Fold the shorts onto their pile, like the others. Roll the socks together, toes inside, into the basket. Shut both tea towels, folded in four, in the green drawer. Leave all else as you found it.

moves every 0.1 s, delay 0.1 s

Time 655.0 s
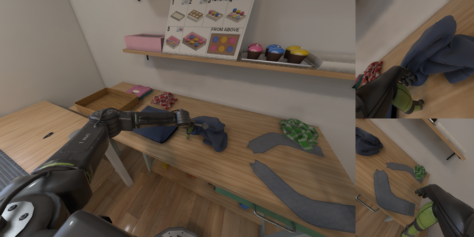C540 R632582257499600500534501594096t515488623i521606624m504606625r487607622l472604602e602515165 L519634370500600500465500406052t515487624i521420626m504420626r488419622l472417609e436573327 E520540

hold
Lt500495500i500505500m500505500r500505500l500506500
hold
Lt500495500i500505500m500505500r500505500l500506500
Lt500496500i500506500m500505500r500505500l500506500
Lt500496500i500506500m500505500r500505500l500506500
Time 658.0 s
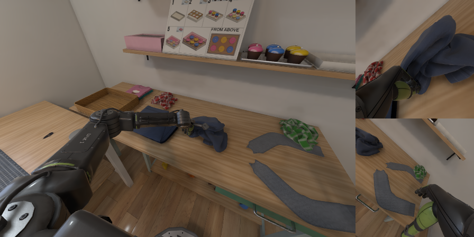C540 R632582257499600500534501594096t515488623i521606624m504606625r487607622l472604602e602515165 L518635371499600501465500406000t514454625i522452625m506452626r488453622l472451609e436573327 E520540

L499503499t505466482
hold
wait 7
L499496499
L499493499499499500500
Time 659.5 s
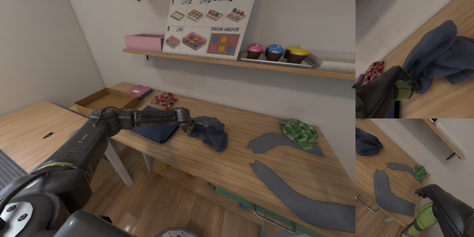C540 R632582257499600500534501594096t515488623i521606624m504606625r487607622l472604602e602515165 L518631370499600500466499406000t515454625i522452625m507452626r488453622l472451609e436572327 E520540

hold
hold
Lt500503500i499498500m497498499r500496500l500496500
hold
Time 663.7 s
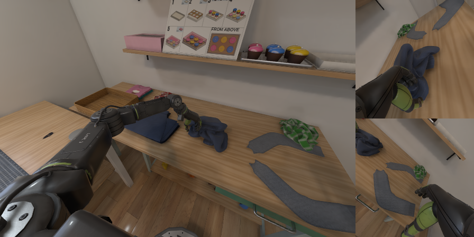C540 R632582257499600500534501594096t515488623i521606624m504606625r487607622l472604602e602515164 L523628372500600500400500491038t515480624i521427625m504427625r487426622l472424609e440573327 E520540

L501502499500515500500
L501501499500511500500e512499501
L500500499500505500500
hold
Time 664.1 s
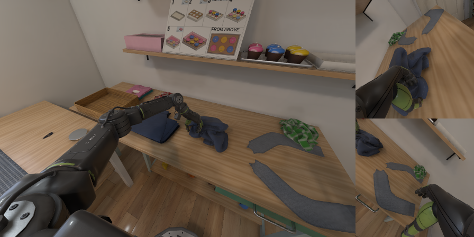C540 R632582257499600500534501594096t515488623i521606624m504606625r487607622l472604602e602515164 L524629372500600500400500509039t515480624i521427625m504427626r487426622l472424609e445574328 E520540

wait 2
Lm500499500
hold
L498500499
hold
L498499499
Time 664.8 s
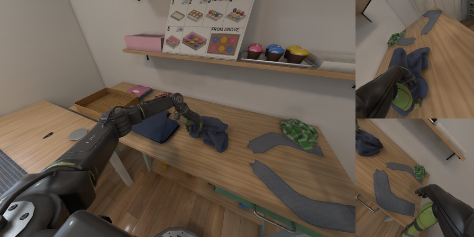C540 R632582257499600500534501594096t515488623i521606624m504606625r487607622l472604602e602515164 L523629372500600500400500509039t515480624i521427625m504426625r487426622l472424609e445574328 E520540

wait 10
Lm500500499
hold
hold
hold
Lm501499501
hold
hold
hold
hold
Lm499500500
hold
hold
hold
hold
hold
hold
Lm500499501
hold
hold
Lm501500500
L499500499500501500500t500495500i500504500m500505499r500505500l500504500
L501502498500504500500
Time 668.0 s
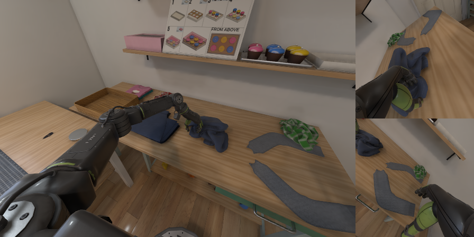C540 R632582257499600500534501594096t515488623i521606624m504606625r487607622l472604602e602515164 L523629372500600500400500509039t515480624i521427625m504426626r487426622l472424609e445574328 E520540

L502503497500506499500t500499500i500499500m500501500r500506500l500505500
L502504497500507499500t501492499i500503500m500502500r500505500l500505500
L501504497500507499500t500497499i500502500m500501500
L502504496500506499500t501489497i500507499m500502499
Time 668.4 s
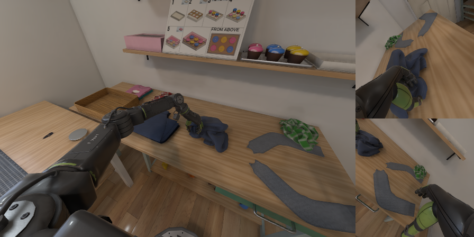C540 R632582257499600500534501594096t515488623i521606624m504606625r487607622l472604602e602515164 L524631372501600500401501517030t515475624i521429625m504431625r487433622l472430609e447575328 E520540

L502504496500506499500t499503501i500500501m500498501r500496500l501497500
L502504497500506499500r500494500
L501505498l500497500
L500506499m501498501r500496501
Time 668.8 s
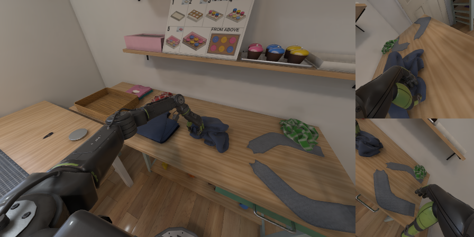C540 R632582257499600500534501594096t515488623i521606624m504606625r487607622l472604602e602515165 L526632371503600500403503526026t515473624i521432626m504432625r488432621l473430609e450576327 E520540

L499507499t500501500i500500499m501498501r500497501
L499507499
L498498500
Lt501501500m500497501l500499500
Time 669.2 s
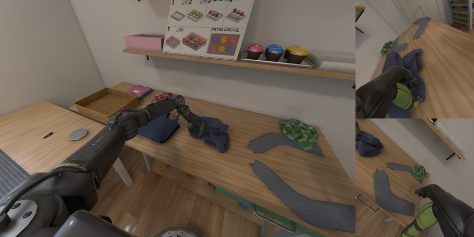C540 R632582257499600500534501594096t515488623i521606624m504606625r487607622l472604602e602515165 L526634371504600500404504526028t515475624i521432625m504432625r488430621l473429609e451577327 E520540

hold
hold
hold
hold
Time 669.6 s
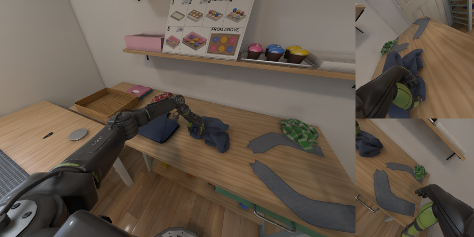C540 R632582257499600500534501594096t515488623i521606624m504606625r487607622l472604602e602515165 L526633371503600500404503526029t515475624i521431625m504431625r488430622l473428609e451577327 E520540

Lt499500500
Lr500499500
L499500499
hold
Lr499500500
Lm499499501
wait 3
Lr501500501
Lm501499500
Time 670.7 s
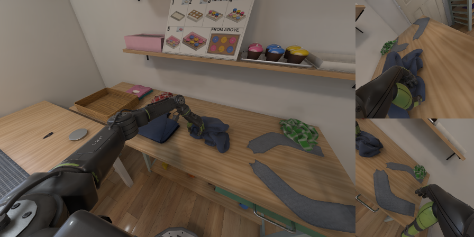C540 R632582257499600500534501594096t515488623i521606624m504606625r487607622l472604602e602515165 L526633370503600500404503526029t515475624i521432625m503431626r487430622l473428609e451577327 E520540

L498502500499500498500
L498503500498500496500
L498503499498500496500
L498503499498500496500t501500500
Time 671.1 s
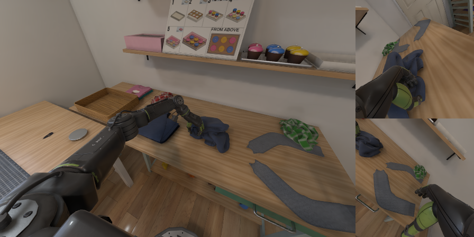C540 R632582257499600500534501594096t515488623i521606624m504606625r487607622l472604602e602515165 L526633371507600498404508526029t514475624i521432625m504431625r488431622l473428609e450578327 E520540

L498503499498500496500r500499500
L498504499499500497500
L498503499499500498500
Lr500499500
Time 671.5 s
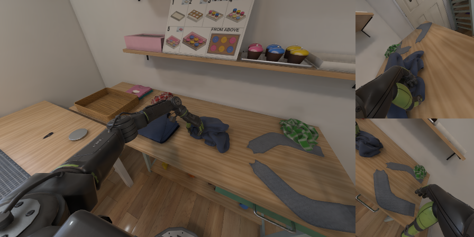C540 R632582257499600500534501594096t515488623i521606624m504606625r487607622l472604602e602515165 L526634370513599496404513526028t515475624i521432625m504432625r488431622l473428609e450580326 E520540

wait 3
Lt500498500i500501500m500500501r499502500l500502500
Lt500495500i500503500m500504500r500505500l500505500
L499503499i500503500m500504500
Lt500496500i500504500m500504500r500505500l500505500
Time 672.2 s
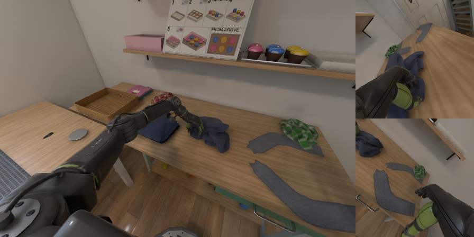C540 R632582257499600500534501594096t515488623i521606624m504606625r487607622l472604602e602515165 L526634370514599496405514526025t515473624i521433625m504433625r487433621l473430609e449580326 E520540

Lt500496500i500504500m500504500r500505500l500505500
L497503499t500495500m500504501r500505500l500505500
Lt500495500i500504501m500504501r500505500l500505500
L497504500t500494499i500504500m500505500r500505500l500505500
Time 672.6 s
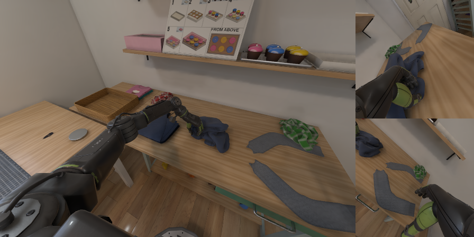C540 R632582257499600500534501594096t515488623i521606624m504606625r487607622l472604602e602515165 L526634370514599496405514527016t515469625i521438625m504438625r488439622l473438609e449580326 E520540

Lt500494500i500505500m500503500r500505500l500505500
Lt500494500i500506500m500500499r500506500l500505500
Lt500494500r500506499l500505500
Lt500492499i500506500r500507499l500505500
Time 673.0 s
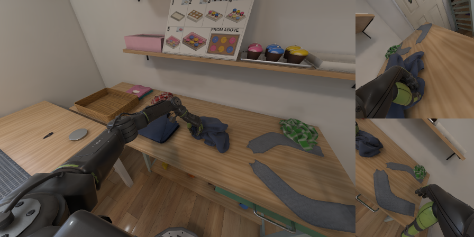C540 R632582257499600500534501594096t515488623i521606624m504606625r487607622l472604602e602515165 L526634370514599496405515527009t515466625i521443626m504439625r487442623l473443609e449580327 E520540

Lt500491499i500506499m500499501r500507499l500505500
Lt500491499i500507499r501502499l500505500
Li500505499
Lt502487495i500505498m500502499r501504498l500498500
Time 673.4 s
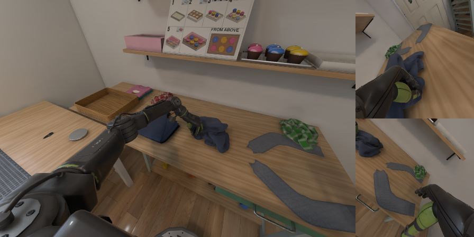C540 R632582257499600500534501594096t515488623i521606624m504606625r487607622l472604602e602515165 L526634370514599496405514527001t514461626i521450625m504439625r487445623l473450609e450580326 E520540

Lt503475489i499512495m500506498l500498500
L498503499t505465482i498517492m500509497r501505498
L497503500t506466482r501505498
L497503500500499501500t508472485i498515492
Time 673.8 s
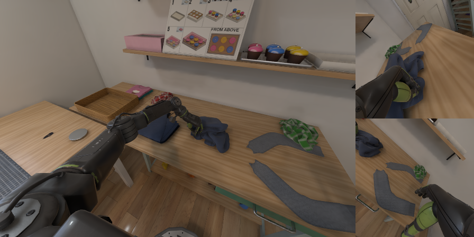C540 R632582257499600500534501594096t515488623i521606624m504606625r487607622l472604602e602515165 L526634370514599496405514527000t511448621i521455624m504443623r488448621l473449609e449580326 E520540

L497503500t507477487m501506498
L497504500
hold
Li499514493
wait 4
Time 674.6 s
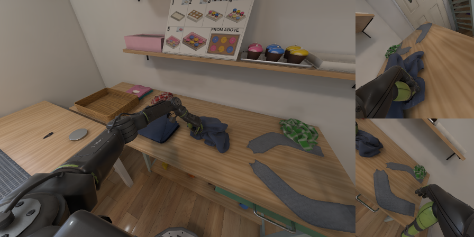C540 R632582257499600500534501594096t515488623i521606624m504606625r487607622l472604602e602515165 L526634370514599496405514526000t511447621i520455624m504442624r488449621l473449609e449580326 E520540

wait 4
L497497500
L496494500
L495491500
L496489500
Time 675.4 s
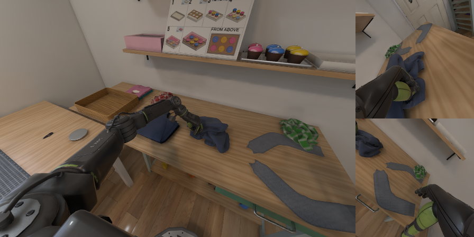C540 R632582257499600500534501594096t515488623i521606624m504606625r487607622l472604602e602515165 L526633370513599496404514526000t511447621i520455624m504442625r488450620l473449609e448580326 E520540

L496487499
L497487499r500501500
L498491500
hold
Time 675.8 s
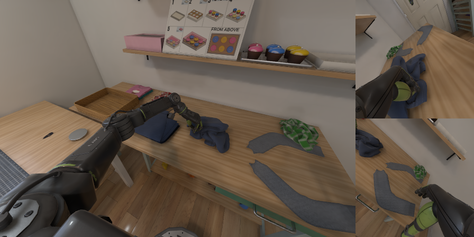C540 R632582257499600500534501594096t515488623i521606624m504606625r487607622l472604602e602515164 L525628370513599496404513526000t511447621i520455624m504442625r488451620l473449609e446578327 E520540

L499499499r500501500
Lt507481489i499511494m501506497l500498500
Lt505488493i500507497m500504498r500499500
Lt504496498i501502500m500501500r500498501
Lt502505501i501497501m500499501r499497501
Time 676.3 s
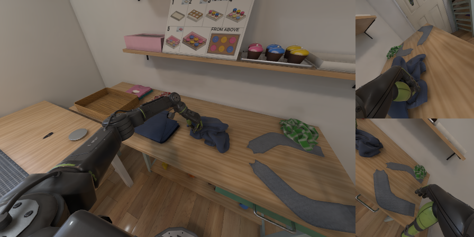C540 R632582257499600500534501594096t515488623i521606624m504606625r487607622l472604602e602515164 L525628370513599496404513526000t512447620i522454624m504441625r488452620l473447609e446578327 E520540

Lt501505501i501498501m500498501
L498498500
L496491500500498500500i501497501
L494483500500496500500m500501500
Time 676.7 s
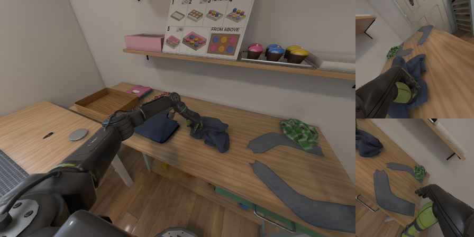C540 R632582257499600500534501594096t515488623i521606624m504606625r487607622l472604602e602515164 L524627370513599496404513526000t511451621i523454624m504439626r487449621l473447609e446578327 E520540

L493479500500496500500
L493480499500497499500i501497501
L493480500500496499500t502501500m500501499
L493480500500496500500
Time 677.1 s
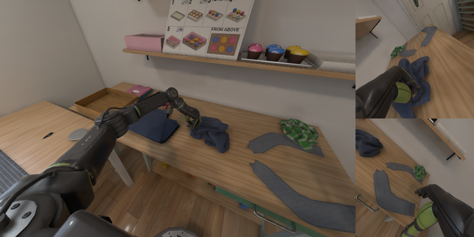C540 R632582257499600500534501594096t515488623i521606624m504606625r487607622l472604602e602515164 L522619370514599497403514520000t511452621i523454624m504440626r487449621l473447609e441575327 E520540

L489482499500496500500e485489500
L484485499500496500500t501501501
L481485499500495500500
L481486498500495500500
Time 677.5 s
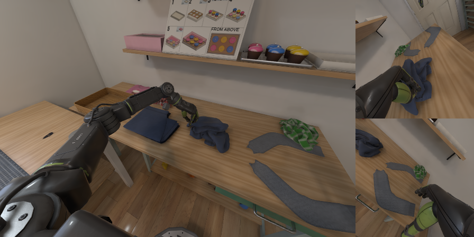C540 R632582257499600500534501594096t515488623i521606624m504606625r487607622l472604602e602515164 L516611370513599498402514513000t511452621i523454624m504441625r487449621l473447609e432570326 E520540

L481486499500496500500
L482485499500496500500i501497501
L482485499500495500500
L482485499500495500500
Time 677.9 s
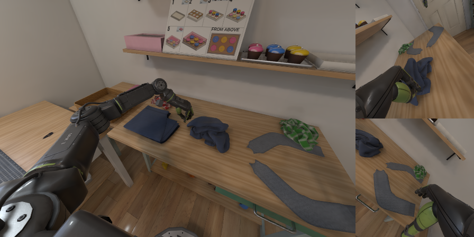C540 R632582257499600500534501594096t515488623i521606624m504606625r487607622l472604602e602515164 L509605370513599499401513506000t511452621i523454624m504441625r487449621l473447609e424568324 E520540

L482485498500496500500
L483487498500496500500
L489492499
hold
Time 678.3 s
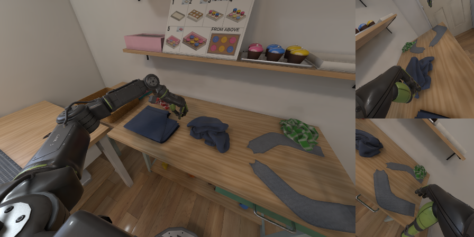C540 R632582257499600500534501594096t515488623i521606624m504606625r487607622l472604602e602515165 L503600370513599500401513500000t511452621i523454624m504441625r487449621l473447609e419566323 E520540

hold
hold
L499499499
hold
L499498498
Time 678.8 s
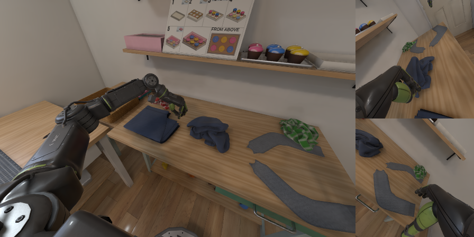C540 R632582257499600500534501594096t515488623i521606624m504606625r487607622l472604602e602515165 L502600370513599500401513500000t511452621i523454624m504441625r487449621l473447609e418566322 E520540

Lt502501500
hold
hold
L503504498499493501500t502504501i501494502m500499500r500497501l499498500
L507509497498487503500t501517503i502485504m500491501r500491501l499491501
